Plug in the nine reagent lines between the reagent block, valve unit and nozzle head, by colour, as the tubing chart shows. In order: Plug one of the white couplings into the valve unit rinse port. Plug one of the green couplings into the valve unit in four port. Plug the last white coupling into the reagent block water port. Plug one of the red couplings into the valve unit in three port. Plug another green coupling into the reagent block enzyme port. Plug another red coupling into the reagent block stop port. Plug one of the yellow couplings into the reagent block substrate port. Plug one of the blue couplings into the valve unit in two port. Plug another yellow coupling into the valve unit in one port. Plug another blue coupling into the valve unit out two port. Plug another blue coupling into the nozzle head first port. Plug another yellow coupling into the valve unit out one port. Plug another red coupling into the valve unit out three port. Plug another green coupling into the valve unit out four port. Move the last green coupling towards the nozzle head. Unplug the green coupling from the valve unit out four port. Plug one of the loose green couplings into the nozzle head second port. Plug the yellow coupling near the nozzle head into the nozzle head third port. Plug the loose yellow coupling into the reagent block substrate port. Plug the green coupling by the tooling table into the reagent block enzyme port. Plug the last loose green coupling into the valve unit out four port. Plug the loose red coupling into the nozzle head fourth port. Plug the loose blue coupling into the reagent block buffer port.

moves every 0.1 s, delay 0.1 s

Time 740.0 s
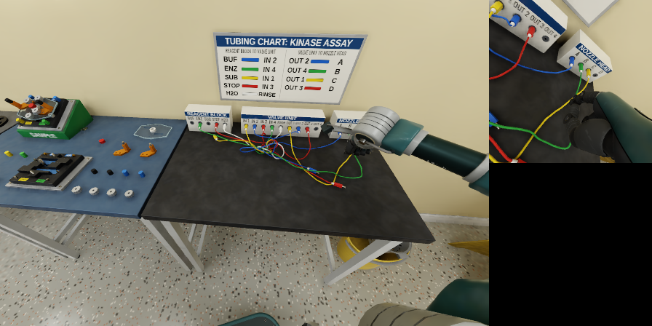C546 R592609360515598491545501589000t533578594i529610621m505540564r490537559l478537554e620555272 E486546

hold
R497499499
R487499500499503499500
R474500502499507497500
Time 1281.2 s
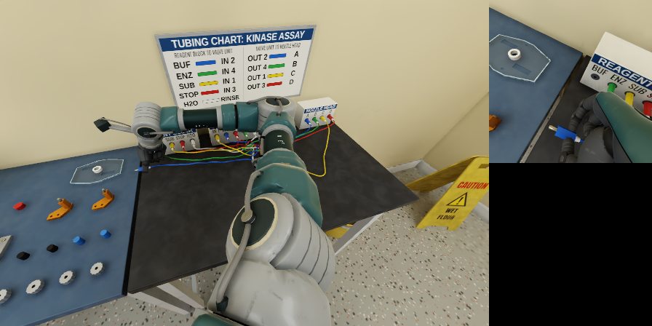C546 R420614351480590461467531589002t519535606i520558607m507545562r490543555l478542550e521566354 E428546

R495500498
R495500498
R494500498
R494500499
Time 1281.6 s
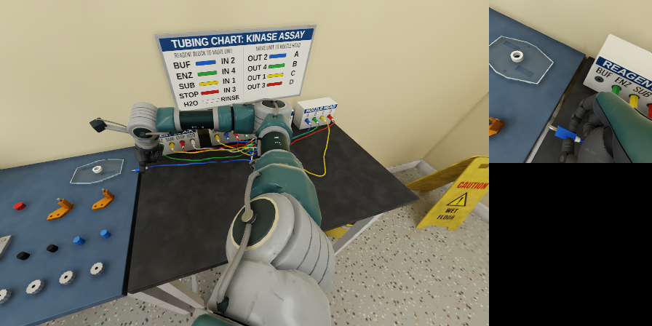C546 R417614351480590461467531589002t519535606i520558607m507545562r490543555l478542550e519567354 E428546

R495500499
R495500498
R495499498
R495500498
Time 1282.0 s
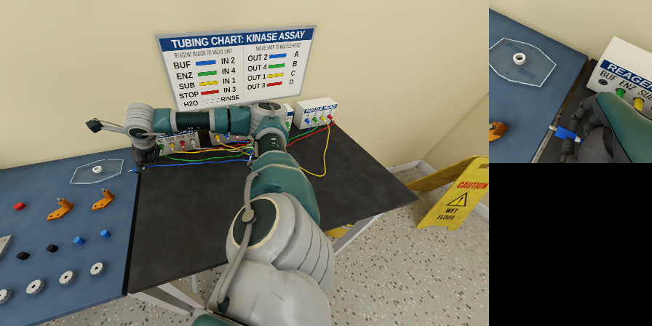C546 R415614351480590461467531589002t519535606i520558607m507545562r490543555l478542550e516569354 E428546

R497500498
hold
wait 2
R498499499
R495499499
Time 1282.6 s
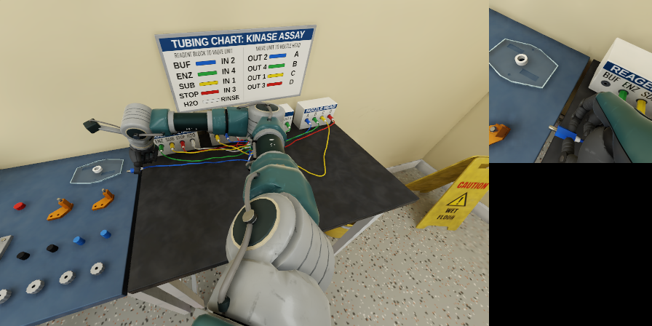C546 R414614351480590461467531589002t519535606i520558607m507545562r490543555l478542550e515570354 E428546

R494499498
R494499498
R494499498
R495499498
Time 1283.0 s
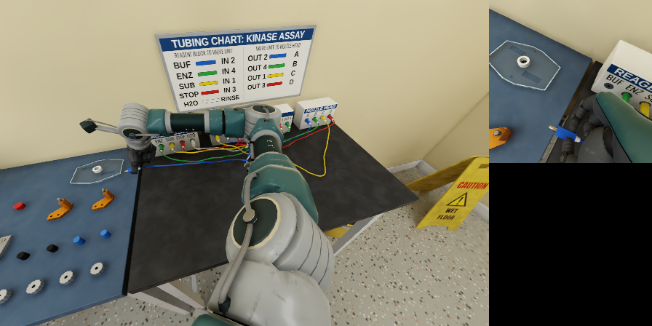C546 R411614351480590461467531589002t519535606i520558607m507545562r490543555l478542550e512571353 E428546

R495499498
R495499498
R494499498
R494499498
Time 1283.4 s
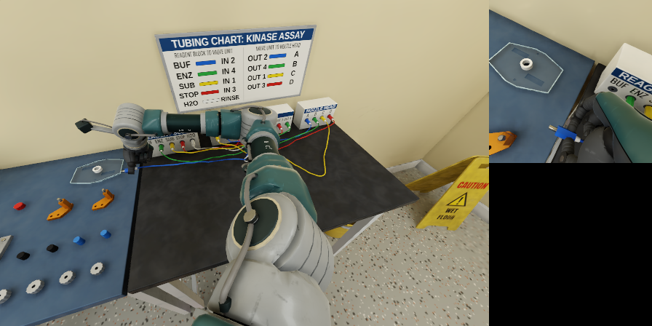C546 R409614350480590461467531589002t519535606i520558607m507545562r490543555l478542550e510572353 E428546

R494498498e495499500
R494498498
R496499499
hold
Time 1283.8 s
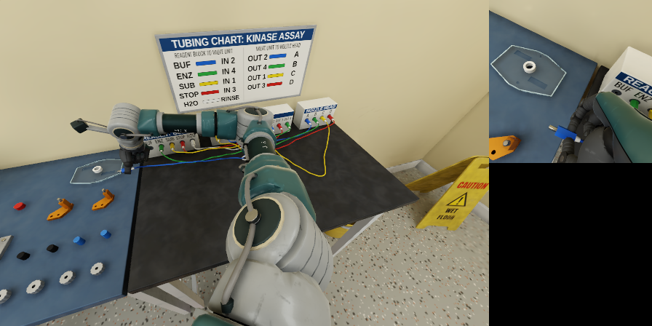C546 R406614350480590461467531589002t519535606i520558607m507545562r490543555l478542550e507572353 E428546

hold
hold
R503499499502507502500
R507499499504513503500
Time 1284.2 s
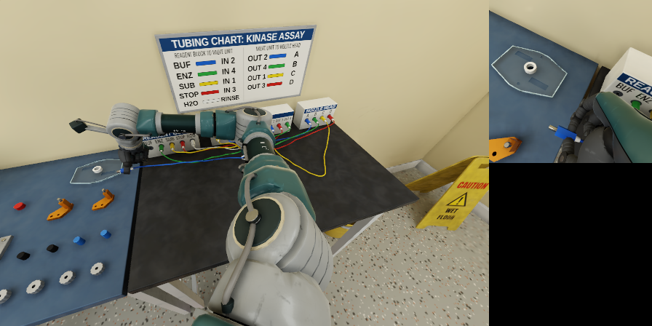C546 R406614351477590463470530590002t519535606i520558607m507545562r490543555l478542550e508572353 E428546

R509499499505517502500t501511494i500490495r500500501
R509499499506519502500t502514492i501488493
R509500499506519502500t502516491i502487492
R509501499506519501500t502518490i503485491
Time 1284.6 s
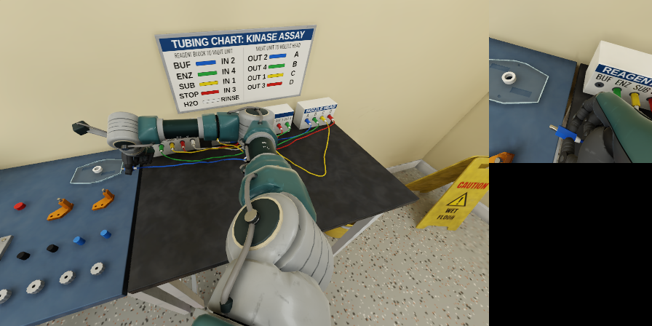C546 R410614351466591478494522597001t519535606i519558607m507545562r490543556l478542550e509573353 E428546

R509500499506519501500t502519488i503483489
R509500499506519501500t502521487i503482488
R509500500506519500500
R509500500506518499500i504482488
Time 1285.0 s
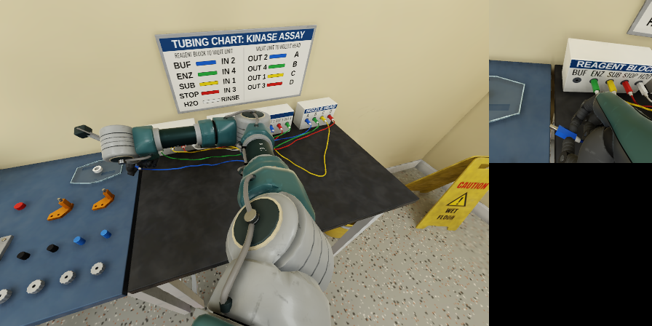C546 R413615353461592496521513597001t519536606i519558607m507545562r490543556l478542550e505575352 E428546

R508499500506518499500
R506500500506519499500e483504497
R504501502506519498500e480498498
R502501504507518498500t503519488i504483490e479494498
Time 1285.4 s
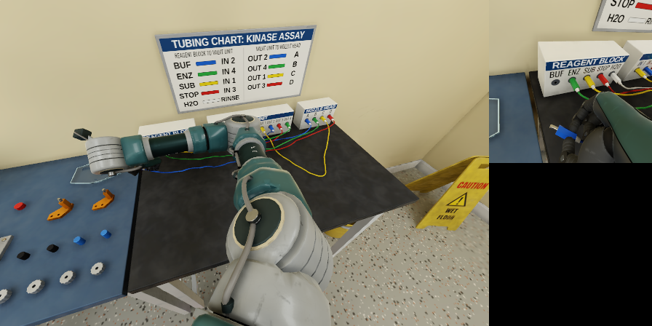C546 R416615354464592514547504588001t518536606i518558607m507545562r490543556l478542550e498576351 E428546

R501502504507518498500t502517490i503485491r500500499e478490498
R501502503506517498500t501513493i502489494m500500499r500501499e476476499
R501502503506517497500t501510494i502491495e473464499
R502501504506518496500e473463497
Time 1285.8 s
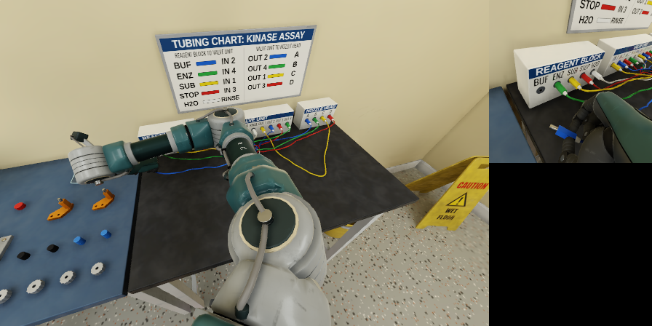C546 R416616357473591531568495573001t518536606i518558608m507545562r490544555l478542550e488567350 E428546

R503501505506518496500t501512493i502488493m500500501e471467493
R502501505505518496500t502515492i503486492
R502502505505518495500t502517490i504485490
R502503505505518494500
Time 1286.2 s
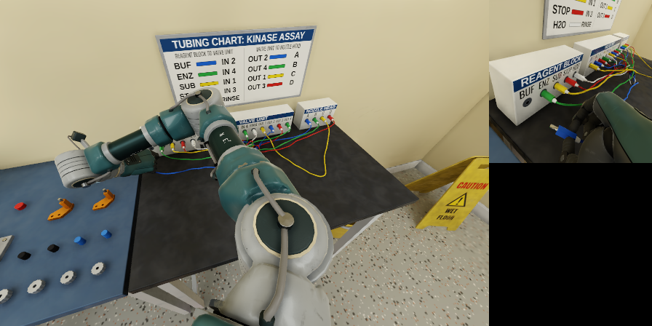C546 R418617360489589544584485552001t519536606i518558608m507545562r490544555l478542550e476557347 E428546

R501501505505518495500t501512493i503488493e468477482
R501501505504518495500t501514492i503486492e470481481
R500502509503514496500t501517490i502484490e476495485
R498506513502510497500t502517489
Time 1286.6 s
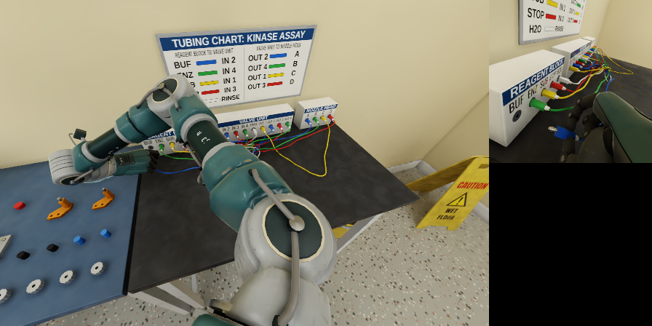C546 R419617364507586550593476529001t517536606i520558608m507545562r490544555l478542550e465549340 E428546

R498508515501505498500t502512493i501488493m500500499
R497507513t502509495i502491494
R497504510i502491494
R498502506m500500501
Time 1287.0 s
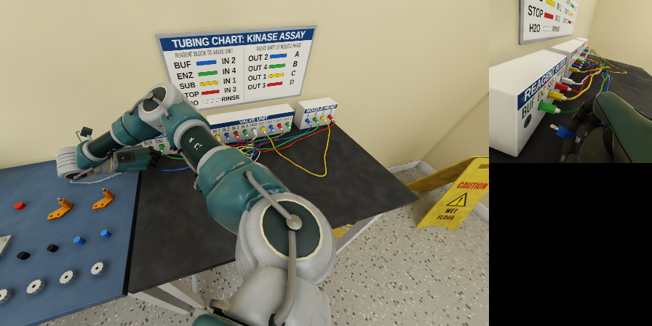C546 R417620369511586551593474524001t518536606i520558608m507545562r490544555l478542550e462552338 E428546

R499500503
hold
hold
hold
hold
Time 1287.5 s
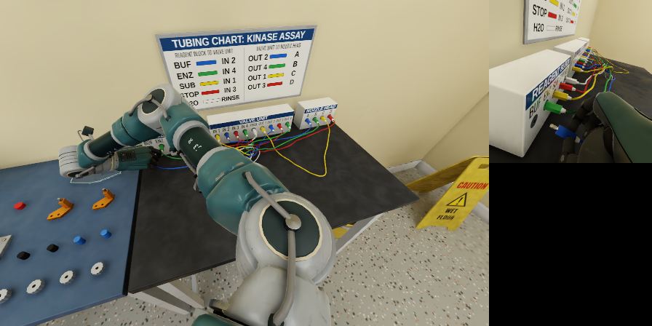C546 R417621371510586551593474525001t518536606i519558608m507545563r490544555l478542550e461553338 E428546

hold
R501498498
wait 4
R501499499499501500500
R499498503495502498500
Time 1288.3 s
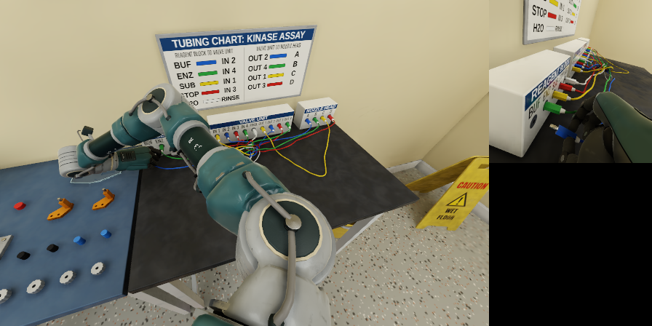C546 R417621370510586551593474525001t518536606i519558608m507545563r490544555l478542550e462553338 E428546

R497497507490503497500
R495496508487504497500
R496496508487504497500
R497497507490503497500
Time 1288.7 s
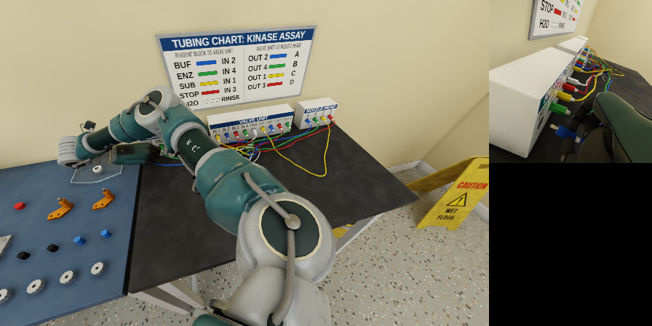C546 R415620373516592537594474524001t518536606i519558608m507545563r490544555l478542550e459554335 E428546

R498498505493502498500
R499498503
R500498501499501500500
R499497500i502489493
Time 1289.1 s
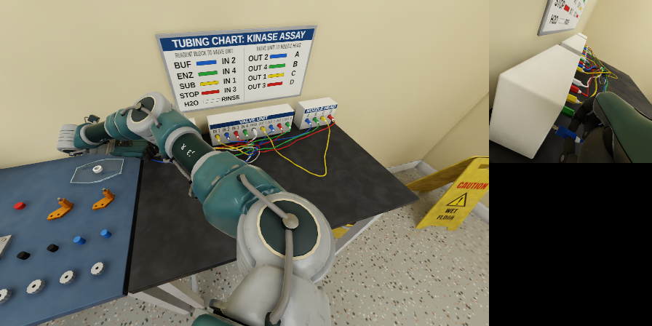C546 R415619375519594528594474524001t518536606i519558608m507545563r490544555l478542550e456555334 E428546

R497495500t501512494i502487492
Rt502514492i502485490
R500498501t503516491i502483489
R501501502t504518489i502482487
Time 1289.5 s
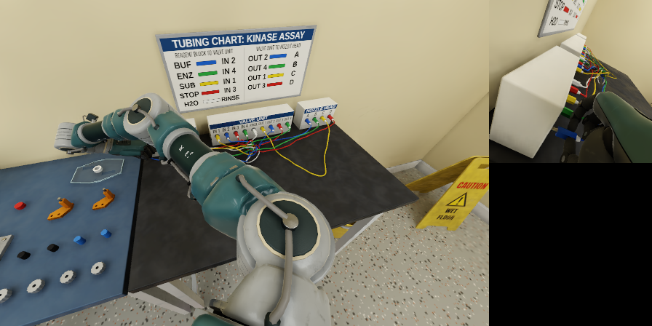C546 R414618375519594527594474523001t517536606i520558608m507545563r490544555l478542550e455555333 E428546

R503502503t504520487i504481486
Rt503518489i504482487
Rt503520488i504481486
Rt504520488
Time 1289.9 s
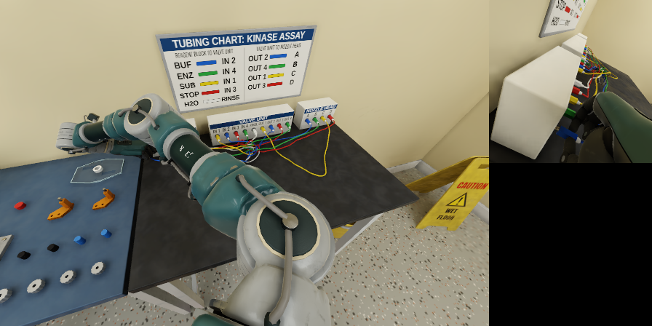C546 R414619376519594527594474523001t517536606i519558608m507545563r490544555l478542550e455556333 E428546

hold
hold
R501499501499501500500
R501499502499502500500
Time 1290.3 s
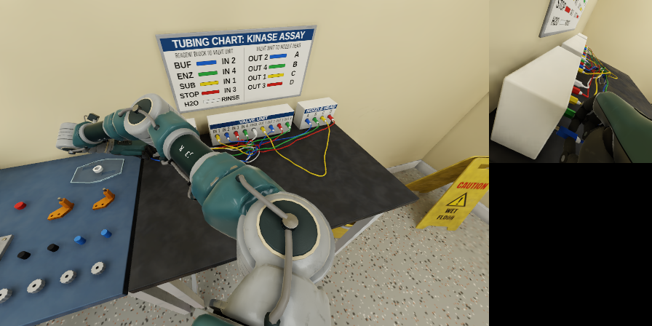C546 R414619376519594527594474523001t517536606i519558608m507545563r490544555l478542550e455556333 E428546

R500499505498504499500
R499499507498505499500
R499499508499505500500
R499499509500504500500
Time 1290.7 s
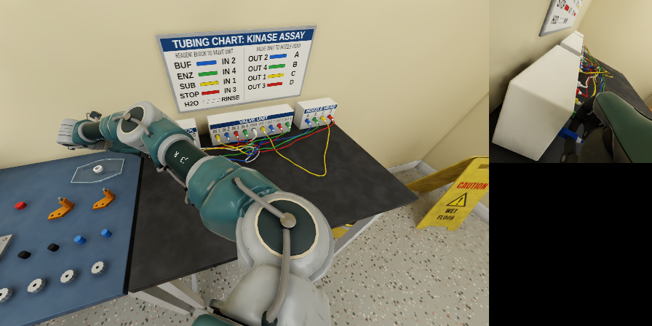C546 R413618378522595523595474518001t516536606i519559608m507545563r490544555l478542550e451559329 E428546

R499500511501503500500
R500500511501503500500t505520487i504480487
hold
R501499505e490513485
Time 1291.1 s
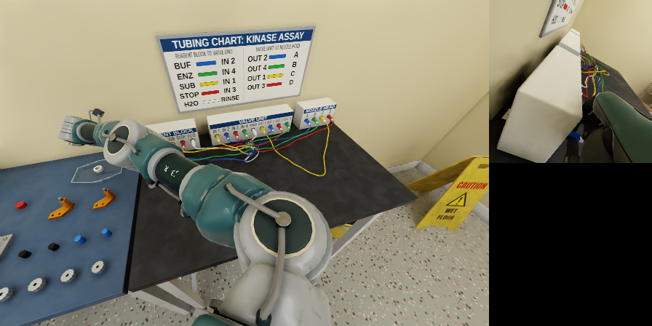C546 R412618381523595522595474514000t513537606i518559608m507545563r490544555l478542550e445565322 E428546

Re494508492
R502500502
hold
hold
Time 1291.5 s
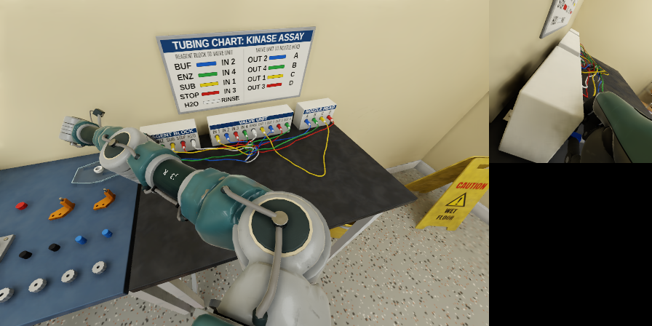C546 R412619380523595522595474514000t512538605i518560609m507545563r490544555l478542550e444567321 E428546

hold
R501499501t504510495i502489494
R502500499t500499500i500499500
Ri500501500
Rt500498500i500501500
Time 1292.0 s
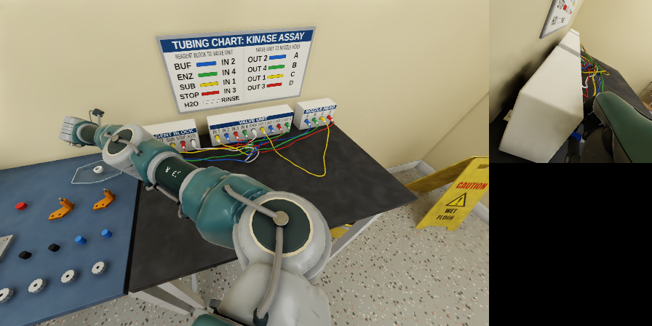C546 R412619380523595522595474514001t512537605i518560609m507545563r490544555l478542550e447565324 E428546

R502500498t500497501i500502500
Ri500502500
Rt502494501i499504500m500499504r500498504l500500502
R502497497t504495500i499504499m500498507r500499503l501498505
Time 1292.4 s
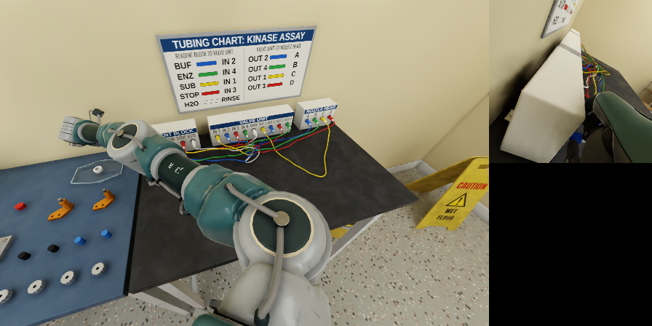C546 R413619380523595522595474514005t512534606i518563609m507545563r490544555l478542550e447565323 E428546

R501491493t505496500i500502499m500498507r500498506l501497506e497489500
R501484490i500500499m500500506r500499503l500499503e500477504
R504480487500500504500i500499500m500500505l500500502
R507481485500500507500r500500502l500500502
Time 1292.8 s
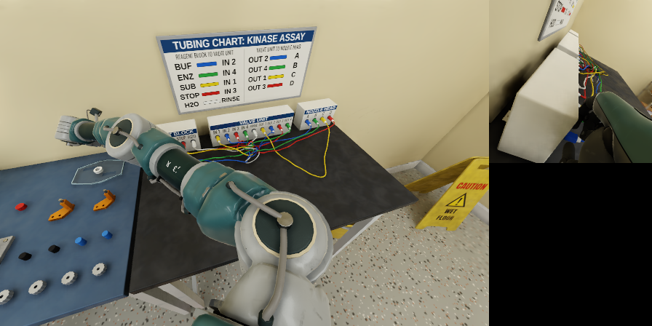C546 R412615377522595523595474515010t517529606i517565608m507544572r490541561l478540556e451555328 E428546

R509480484500500508500
R511482483500499511500r500500502
R515483482500498515500r500500502l501500501
R520485482499498518500r500500502
